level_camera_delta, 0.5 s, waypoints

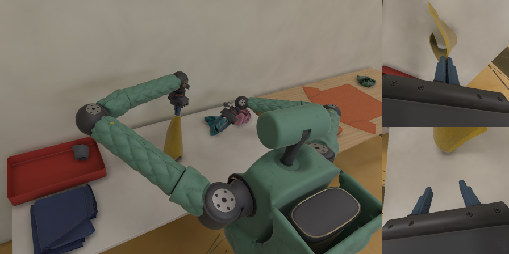R 261 1008 1209, -63 70 -35, -48 0 88, 58. L -2 847 1113, 0 100 0, 71 0 -71, 2. Base. Camera 1990, 6 65 76, 100 -9 0

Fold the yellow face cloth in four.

R499506509492500516503 L515443493500531500499 B500500500
